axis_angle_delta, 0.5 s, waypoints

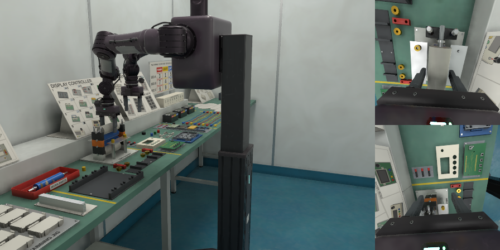R 495 -186 214, 0 0 -100, -100 0 0, 70. L 536 -22 137, 0 0 -100, 100 0 0, 58. Base. Camera -420 1302 525, 37 -90 -22, -93 -38 -1

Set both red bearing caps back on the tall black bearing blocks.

right position: -2.6 0.8 -0.8
left position: 0.0 0.0 2.9
base: 0.0 0.0 0.0
